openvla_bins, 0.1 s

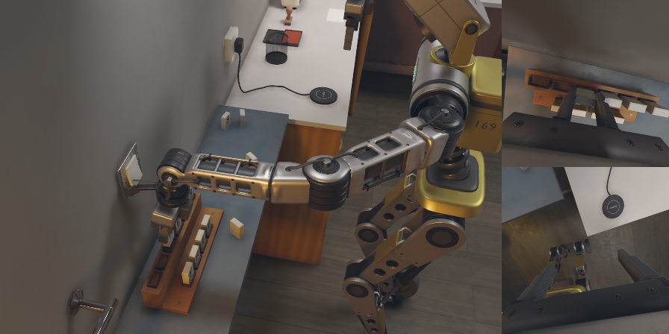R 291 -381 1437, -1 73 68, 31 -65 70, 110. L -189 144 1115, -21 68 70, 22 -67 71, 32. Camera 983, 1 -73 -68

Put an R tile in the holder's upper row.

128 128 128 128 128 128 255 128 130 129 128 128 128 55
